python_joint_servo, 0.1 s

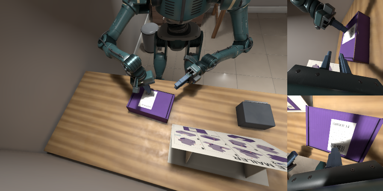R joints 55 36 -53 99 72 -94 37, 483 -142 114, 4 25 -97, 23 -95 -23, 0. L joints 13 29 -41 119 24 -25 -76, 463 3 147, 68 -72 -14, -17 2 -98, 25. Torso joints 418. Base. Camera 829 -35 726, -45 -19 -88, -15 98 -13
right.servo_j([0.966, 0.636, -0.923, 1.719, 1.248, -1.647, 0.654])
right.gripper.move(0.000)
left.servo_j([0.220, 0.514, -0.708, 2.078, 0.415, -0.430, -1.325])
left.gripper.move(0.025)
torso.move(0.418)
base.move(0.000, 0.000, 0.000)

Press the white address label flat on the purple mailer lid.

right.servo_j([0.997, 0.747, -0.853, 1.785, 1.346, -1.716, 0.628])
right.gripper.move(0.039)
left.servo_j([0.221, 0.512, -0.709, 2.076, 0.415, -0.431, -1.325])
left.gripper.move(0.060)
